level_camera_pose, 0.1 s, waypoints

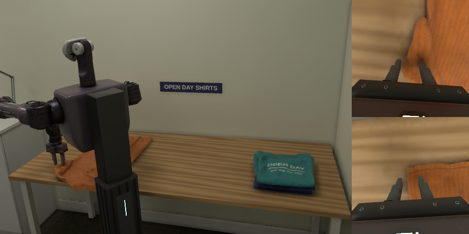R -544 889 2262, 8 96 28, 96 0 -28, 35. L -703 892 1821, 0 100 0, 95 0 -30, 42. Base. Camera 938, -2 33 94, 100 5 0
R364722816508596528596500472035 L324723705500600500595500470042 B500500500

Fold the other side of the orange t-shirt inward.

R364729816508596528596500473035 L324729705500600501595501467042
